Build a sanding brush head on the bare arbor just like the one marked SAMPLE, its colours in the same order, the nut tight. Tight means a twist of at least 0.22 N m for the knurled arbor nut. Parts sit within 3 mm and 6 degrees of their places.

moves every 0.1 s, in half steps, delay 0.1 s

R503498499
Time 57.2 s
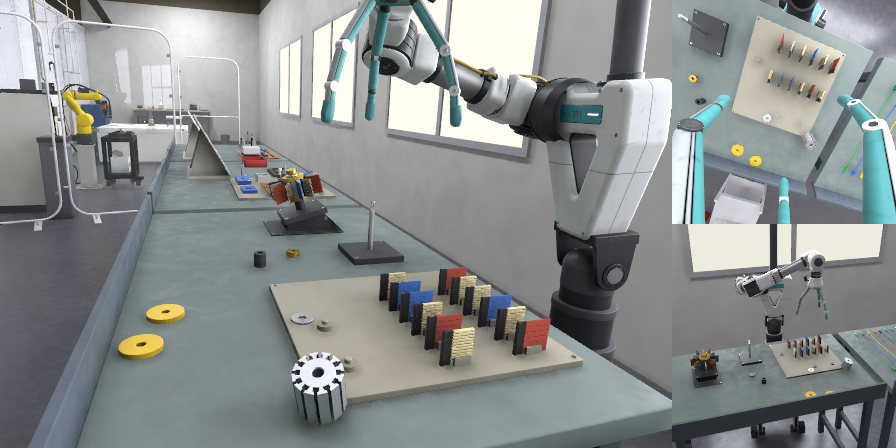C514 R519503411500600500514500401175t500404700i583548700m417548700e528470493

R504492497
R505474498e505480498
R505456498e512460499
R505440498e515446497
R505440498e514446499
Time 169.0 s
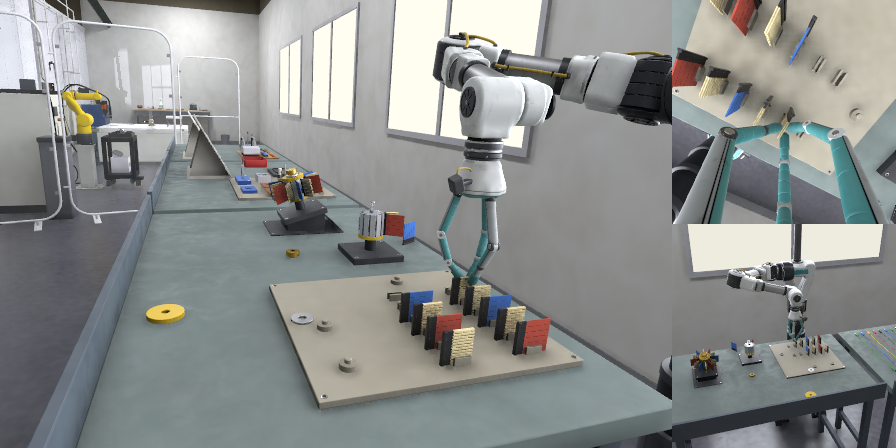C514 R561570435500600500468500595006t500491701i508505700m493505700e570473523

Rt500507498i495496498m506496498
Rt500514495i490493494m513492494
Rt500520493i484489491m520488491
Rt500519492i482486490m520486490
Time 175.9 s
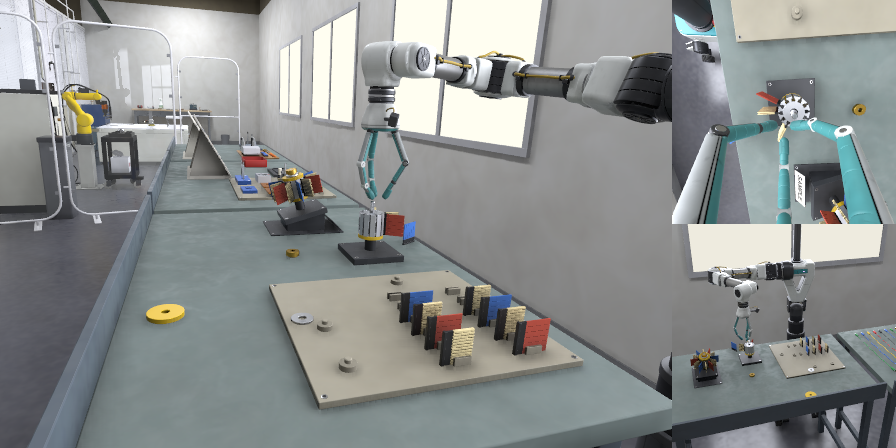C514 R527548507501600500404501529022t500482699i515509699m485509699e602478558

R531508323500544500500e424476438
R532510322500546500500e420472428
R533512320500546500500e418472420
R533510320499546502500e417474410
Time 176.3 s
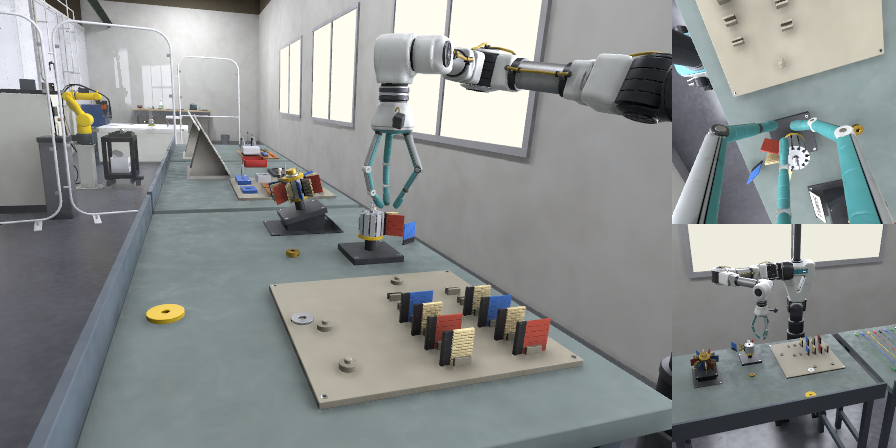C514 R531549481501600501413501550022t500482699i515509699m485509699e591474549

R533512320499546502500
R533512320499546502500
R533512320499546502500
R533512320499546502500e426486373
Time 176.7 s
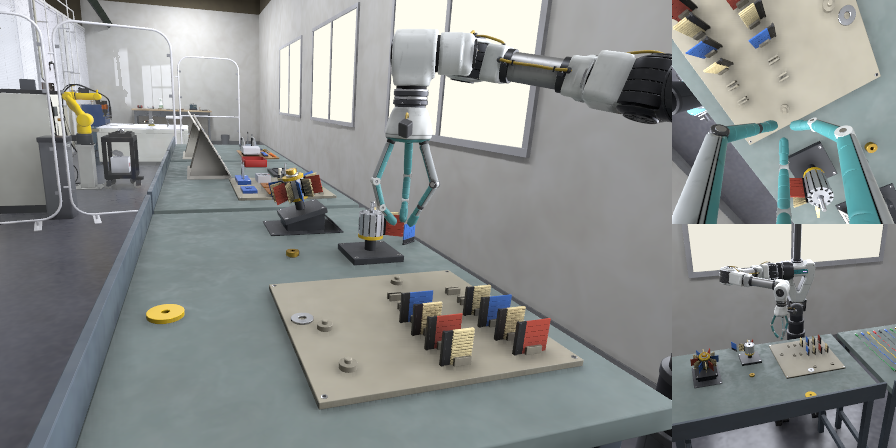C514 R535551453501600501428500569022t500482699i515509699m485509699e577470533

R531512319499546502500e433484366
R532512322499546502500
R532514322499544502500
R531524328499544502500
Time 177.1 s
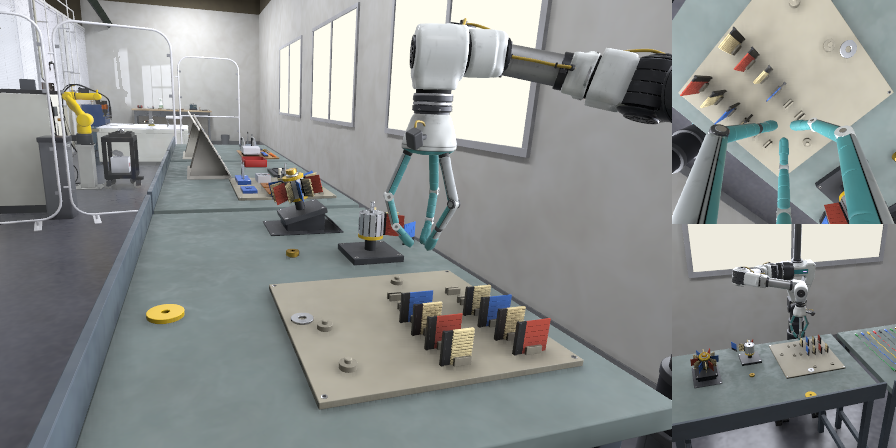C514 R539553426500600501447499585022t500482699i515509699m485509699e566467512

R529538341499540502500e465514360
R524554380499530502500
R516562425
R509550463497510501500
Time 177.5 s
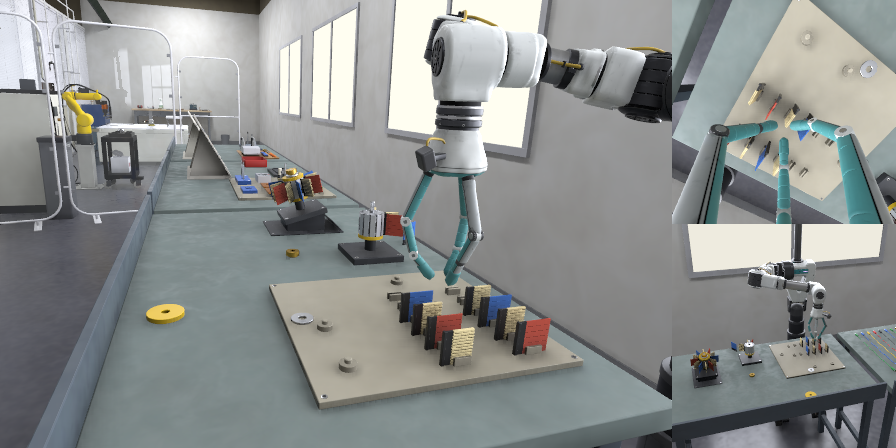C514 R543558401500600501466499594022t500482699i515509699m485509699e559469489

R504530486497504501500
hold
hold
hold
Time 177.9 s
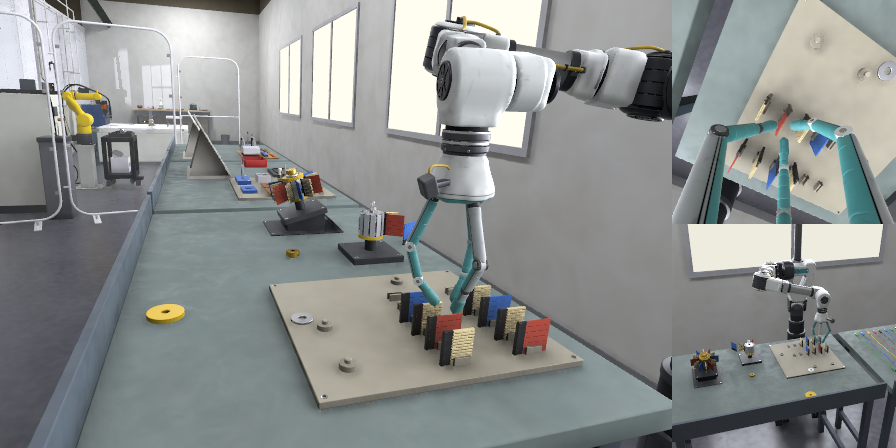C514 R544564397500600501470499595022t500482699i515509699m485509699e558472485

hold
R504516498499500502500t500504500i497498500m504498500
R507530497
R507536497t500504500i496498500m504498500
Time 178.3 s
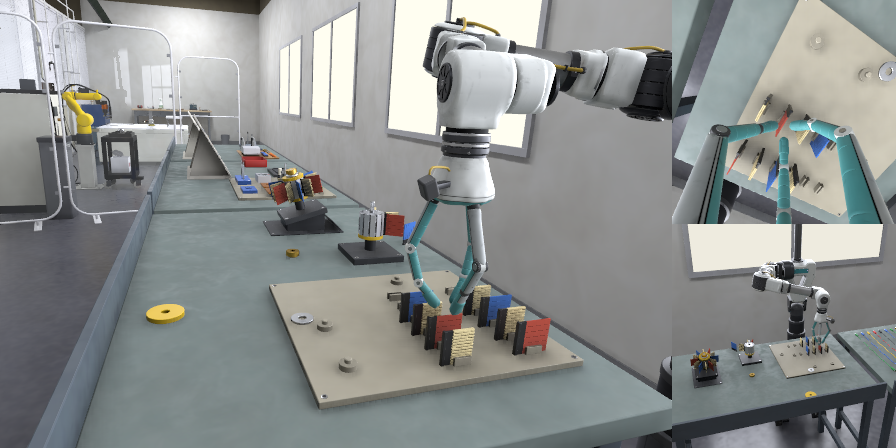C514 R544566397500600500470500595018t500484699i514508699m487508699e558472485

R504526498t500504500i496498500m504498500
R504514498t500504500i496498500m504498500
Rt500504500i496498500m504498500
Rt500504500i496498500m504498500
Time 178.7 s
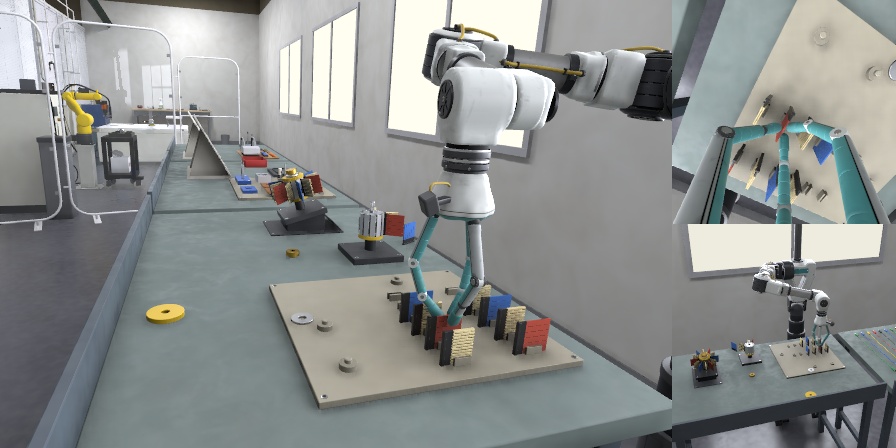C514 R544570397500600500470500595007t500490699i509505699m492505699e558475485

Rt500504500i497498500m504498500
Rt500499500i496497500m504497500
Rt500501500i499499500m501499500
Rt500508497i492495496m507495496
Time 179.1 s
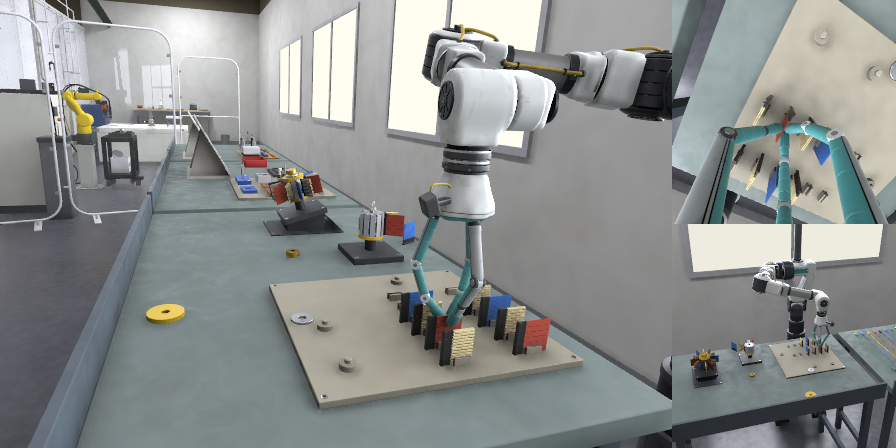C514 R544570397500600500470500595002t500490700i506504700m495504700e558475485

Rt500515494i485491492m515491492
R501490498t500517493i480488490m520488490
R503478499
R501454498
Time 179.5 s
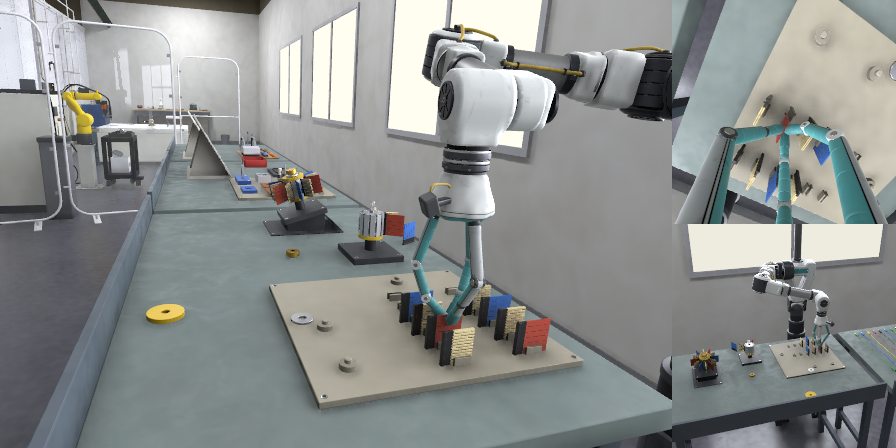C514 R544570397500600500470500595000t500493699i504503699m496503699e558475485

R503428499e506462506
R503394499e511442512
R500366507500496500500e515430517
R494366539500484500500
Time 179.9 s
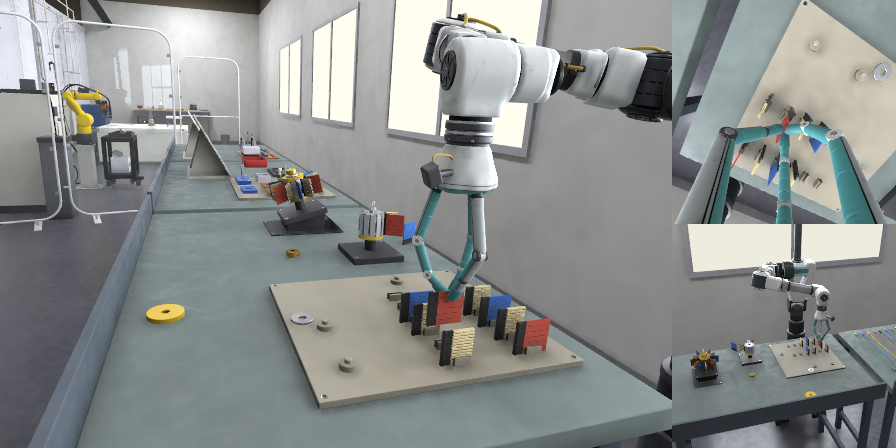C514 R544559397499600500470500595000t500493699i504503699m496503699e559471486

R486384579501470498500
R478420621501454498500
R471450647501444498500
R470472661501438498500e542510640
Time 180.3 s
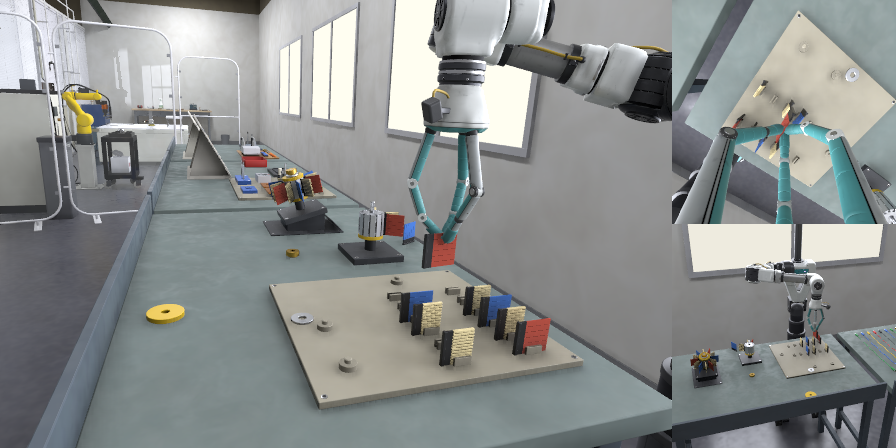C514 R542542408500600499455500589000t500493699i504503699m496503699e562462496

R466482666502436501500
R466486666502436501500
R466486666502436501500
R466486666503436499500e565528619
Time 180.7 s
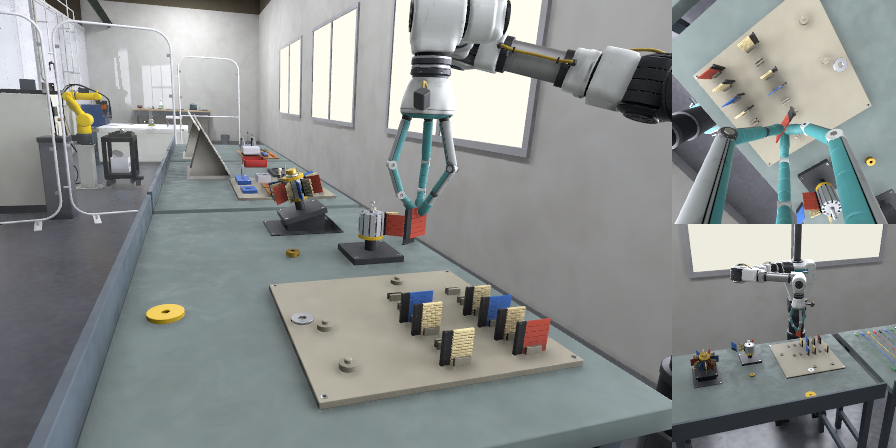C514 R536539434499600499428500570000t500493699i504503699m496503699e569464518

R468488667503436499500e571526613
R468488667503434499500e575526606
R468488667501434498500e574530596
R467486668500434500500e575528587
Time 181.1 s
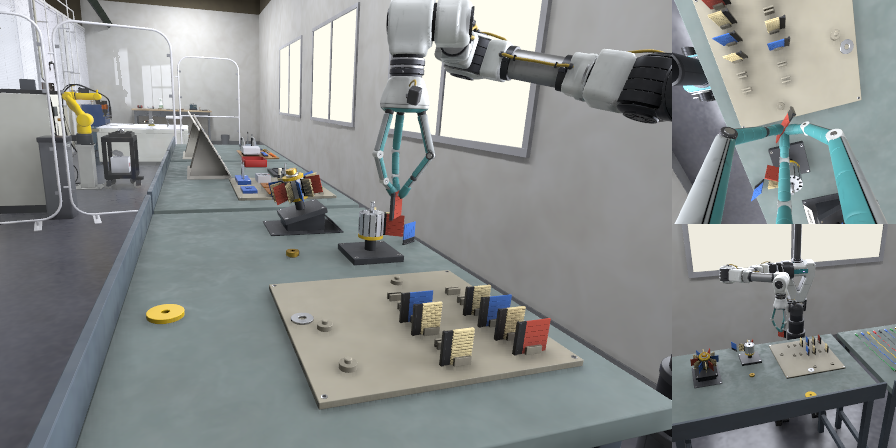C514 R531538460500600499409500542000t500493699i504503699m496503699e579468535

R465486667500434500500
R465486667502434501500
R466486666502436501500
R466488666503436499500
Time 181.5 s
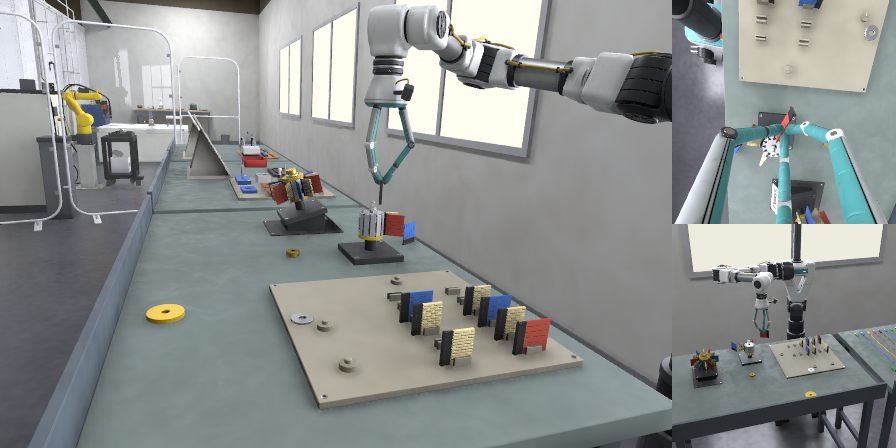C514 R525536486500600498400500508000t500493699i504503699m496503699e591473548

R469492658503438499500
R475510633502448501500e542514531
R483532598502460501500e530516524
R491552558
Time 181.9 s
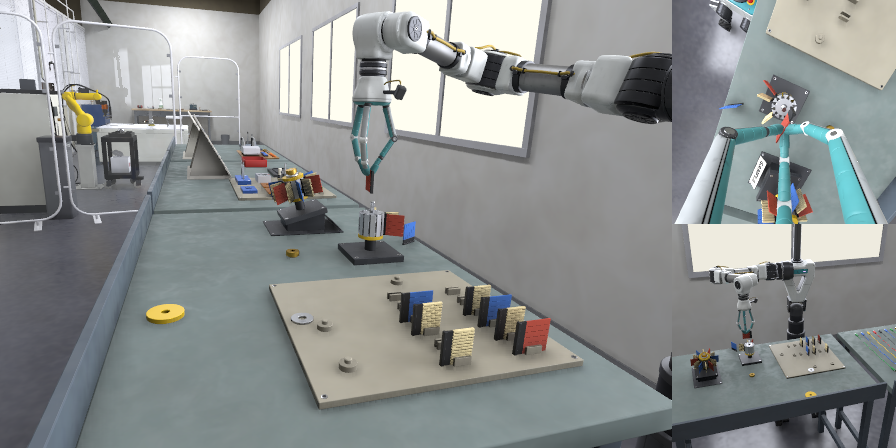C514 R520536509500600499403500478000t500493699i504503699m496503699e598476555

R496558528
R501544510
R502526501502498501500
hold
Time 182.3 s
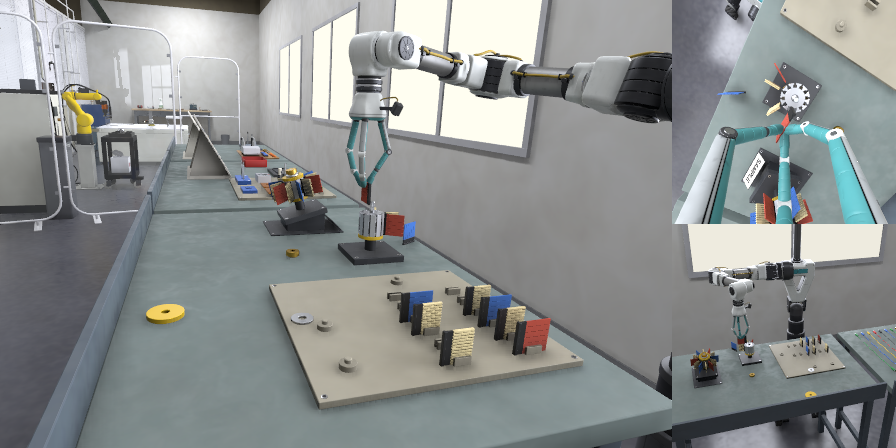C514 R519544515500600499404500471000t500493699i504503699m496503699e601479557

hold
hold
hold
R503500502
R503502507
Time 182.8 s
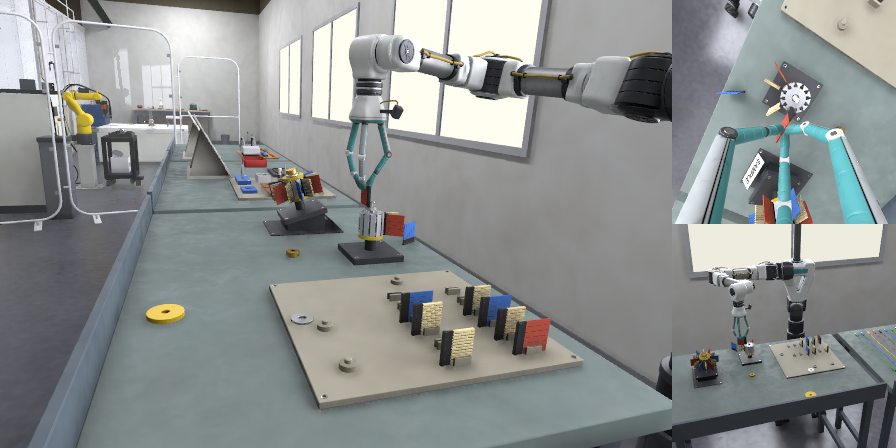C514 R519545515500600500405500470000t500493699i504503699m496503699e601479557

R502506508
R501508506
R502510501
R501508498
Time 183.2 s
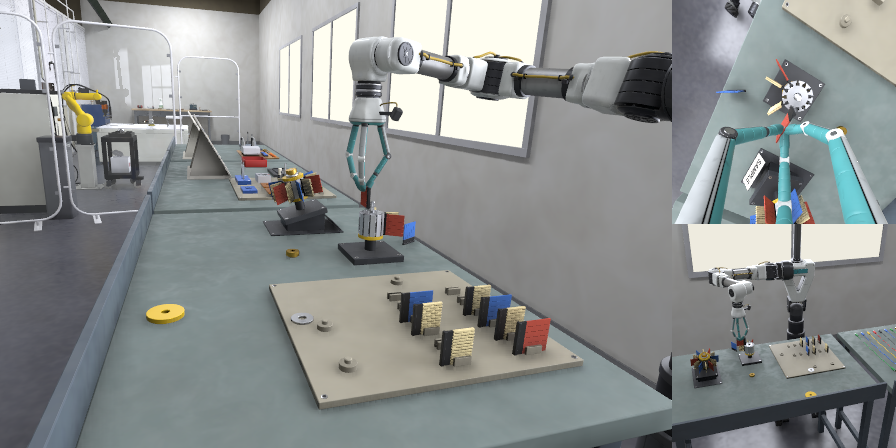C514 R519546516500600500405500470000t500493699i504503699m496503699e601479557

hold
R503502499
hold
hold
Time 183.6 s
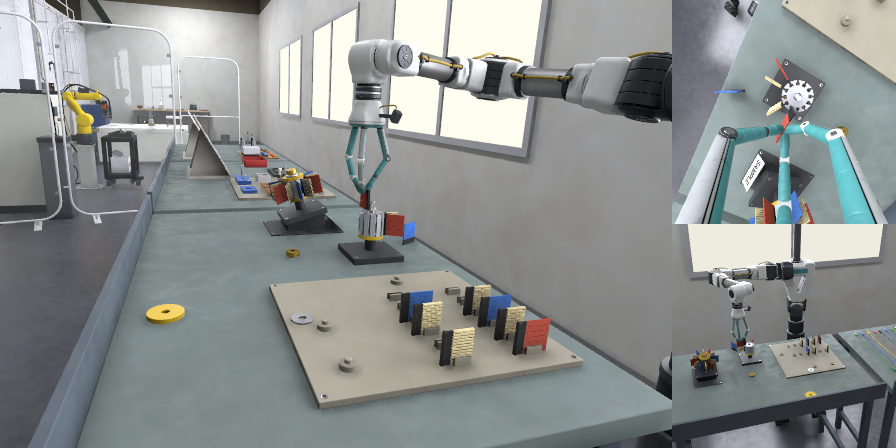C514 R519548516500600500405500470000t500493699i504503699m496503699e601480557

hold
R502512497500498500500
R502528497
R502544497
R501550498500498500500
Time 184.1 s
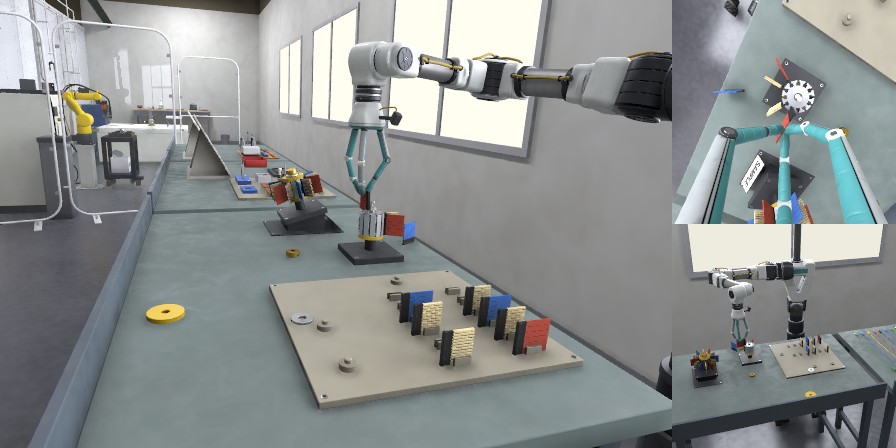C514 R519549516500600500405500470000t500493699i504503699m496503699e601480557

R501546498
R504538498
R502524497
R504512498
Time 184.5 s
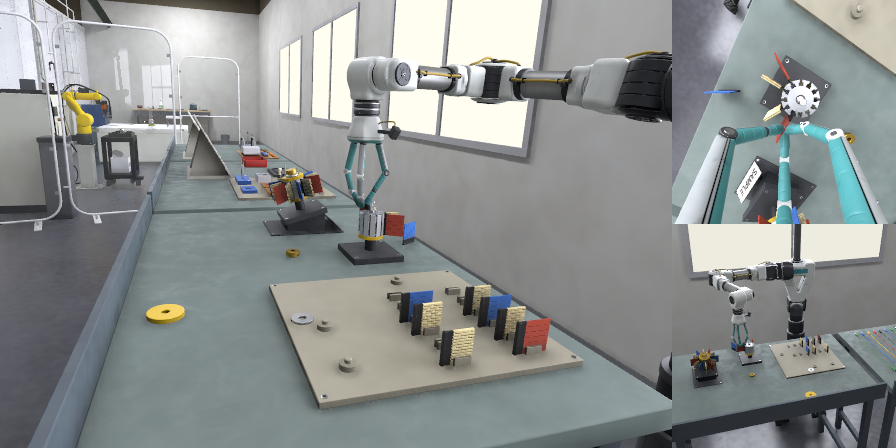C514 R519557516500600500405500469000t500493699i504503699m496503699e601482557

hold
hold
hold
Rt500512495i486491493m514491493
R501498498t500504499i495497498m505497498
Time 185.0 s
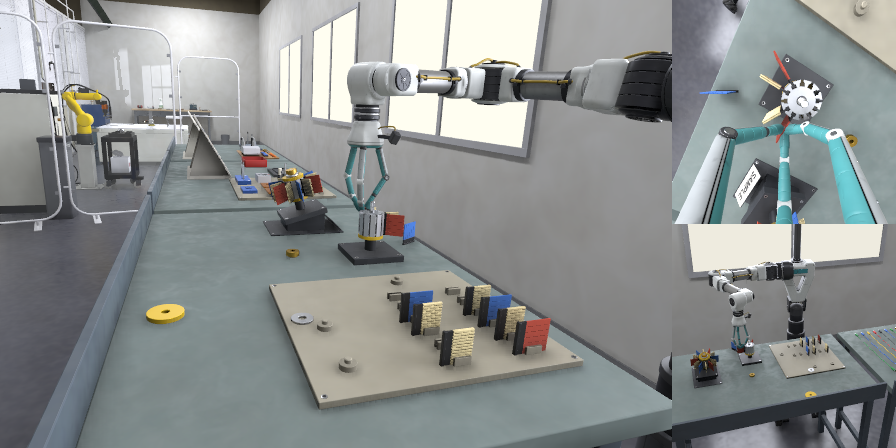C514 R519559516500600500405500469000t500493699i504503699m496503699e601483557

Rt500499500i501500500m499500500
Rt500499500i501501500m499501500
Rt500499500i501501500m499501500
R504492498t500498500i502501500m498501500
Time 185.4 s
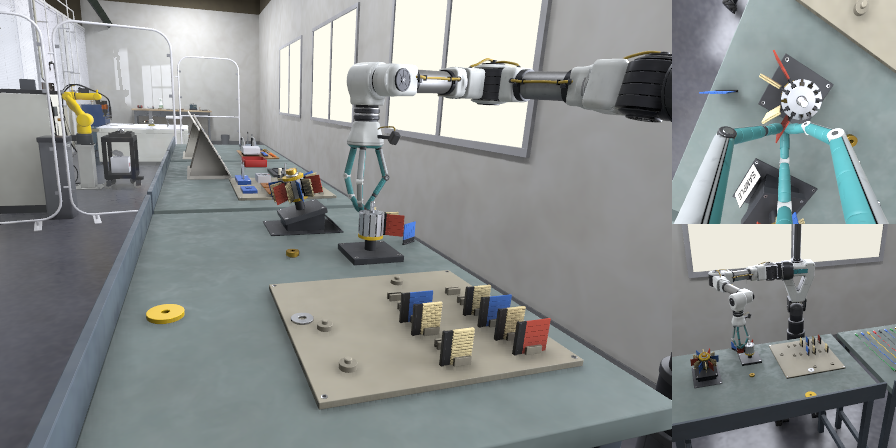C514 R519559516500600500405500469003t500491699i506505699m494505699e601483557

R504468498t500494500i505502500m494503500
R507442493500502500500t500491500i508504500m491504500
R520426465500516500500t500494500i507503500
R538428432500534500500
